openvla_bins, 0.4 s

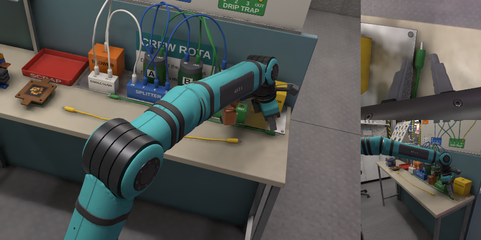R 295 11 1228, 30 68 66, 9 67 -73, 26. Camera 860, 7 -74 -67

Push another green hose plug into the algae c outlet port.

128 129 129 128 128 128 61
